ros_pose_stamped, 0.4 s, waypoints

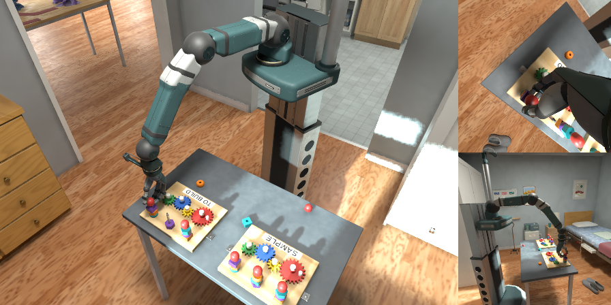R 670 67 103, 57 20 -80, -75 -27 -60, 27, tips 16 25 125, 21 67 126, 4 68 126. Base. Camera 852 863 1020, -42 -61 -67, -82 57 -2
pose: {position: {x: 0.6696, y: 0.0673, z: 0.1028}, orientation: {x: -0.775, y: 0.546, z: -0.182, w: 0.259}}
gripper: {position: 0.0275}
thumb: {thumb_x: 0.0165, thumb_y: 0.0251, thumb_z: 0.1253}
index: {index_x: 0.0212, index_y: 0.0672, index_z: 0.1260}
middle: {middle_x: 0.0038, middle_y: 0.0680, middle_z: 0.1256}
base: {forward: 0.0000, left: 0.0000, turn_left: 0.000}

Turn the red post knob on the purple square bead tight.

pose: {position: {x: 0.6730, y: 0.0670, z: 0.1036}, orientation: {x: -0.921, y: 0.229, z: -0.076, w: 0.307}}
gripper: {position: 0.0361}
thumb: {thumb_x: 0.0153, thumb_y: 0.0215, thumb_z: 0.1241}
index: {index_x: 0.0212, index_y: 0.0722, index_z: 0.1255}
middle: {middle_x: 0.0038, middle_y: 0.0720, middle_z: 0.1246}
